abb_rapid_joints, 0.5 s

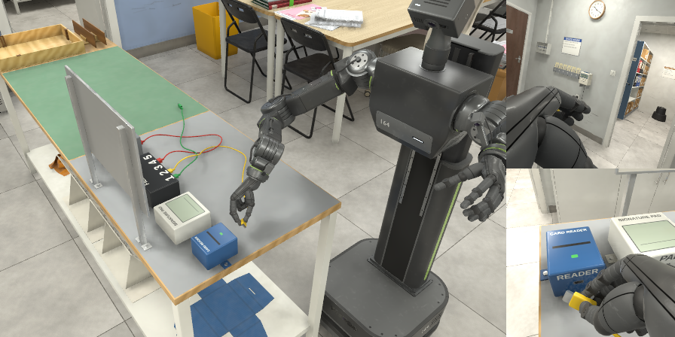R joints 49 37 -54 99 33 -70 99, 606 -120 67, 19 56 -81, 82 -54 -19, 2, tips 15 43 101, 19 58 107, 3 57 108, -9 32 49, -18 32 45. L joints -13 86 40 138 39 -67 120, 488 339 397, 81 -35 -46, -52 -79 -32, 81, tips 13 10 103, 18 -89 104, 3 -89 105, -11 -90 102, -24 -88 86. Torso joints 676. Base. Camera 1151 598 912, -50 -63 -60, -79 62 1
T_ROB_R: MoveAbsJ [48.7,36.5,-54.1,99.1,33.3,-69.9,99.2], vmax, fine, tool0;
T_ROB_R: g_MoveTo 2.1;
T_ROB_R: Set_thumb [15.3,42.8,100.5];
T_ROB_R: Set_index [18.7,58.4,107.1];
T_ROB_R: Set_middle [3.2,56.7,107.8];
T_ROB_R: Set_ring [-8.6,31.5,49.3];
T_ROB_R: Set_little [-17.8,32.1,45.2];
T_ROB_L: MoveAbsJ [-13.0,86.5,39.5,137.9,38.9,-67.1,120.5], vmax, fine, tool0;
T_ROB_L: g_MoveTo 80.6;
T_ROB_L: Set_thumb [12.6,10.3,103.3];
T_ROB_L: Set_index [17.7,-89.0,104.3];
T_ROB_L: Set_middle [3.3,-89.5,105.3];
T_ROB_L: Set_ring [-10.6,-90.1,102.1];
T_ROB_L: Set_little [-23.6,-87.9,85.7];
Set_torso [676.1];
Set_base [0.0,0.0,0.0];

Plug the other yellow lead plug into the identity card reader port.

T_ROB_R: MoveAbsJ [47.4,37.7,-46.9,96.5,51.7,-70.5,104.7], vmax, fine, tool0;
T_ROB_R: g_MoveTo 0.0;
T_ROB_R: Set_thumb [14.9,55.6,93.2];
T_ROB_R: Set_index [18.1,47.9,104.8];
T_ROB_R: Set_middle [3.7,48.5,104.7];
T_ROB_R: Set_ring [-8.0,31.7,49.3];
T_ROB_R: Set_little [-17.1,32.1,45.5];
T_ROB_L: MoveAbsJ [-13.0,86.4,39.5,137.9,38.9,-67.2,120.5], vmax, fine, tool0;
Set_base [-0.1,0.0,0.0];
